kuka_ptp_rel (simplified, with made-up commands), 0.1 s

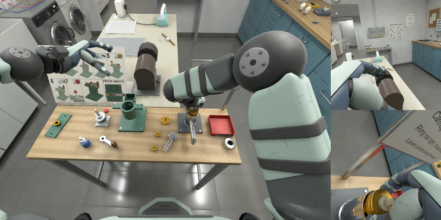R joints 127 -8 35 97 60 -11 54, 528 -120 124, 1 1 -100, 62 -78 -1, 44, tips 12 10 105, 20 66 105, 6 68 106, -8 34 55. L joints 147 68 51 119 28 -1 -14, 528 184 372, 24 -73 -64, -97 -10 -24, 81, tips 13 11 103, 20 -89 104, 5 -89 105, -8 -34 55. Torso joints 820. Base. Head 0 53. Camera 130 4 645, 60 0 -80, 0 -100 0

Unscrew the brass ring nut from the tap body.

R: PTP_REL {A1 -0.01, A2 -0.06, A3 0.01, A4 -0.06, A5 0.02, A6 -0.04, A7 0.00}
R: GRIP(26.5)
R: SET_thumb({thumb_x 0.1, thumb_y 5.6, thumb_z -2.1})
R: SET_index({index_x 0.0, index_y -2.8, index_z -1.0})
R: SET_middle({middle_x -0.9, middle_y -3.7, middle_z -1.1})
L: PTP_REL {A1 0.00, A2 0.06, A3 -0.02, A4 -0.03, A5 -0.01, A6 -0.05, A7 -0.06}
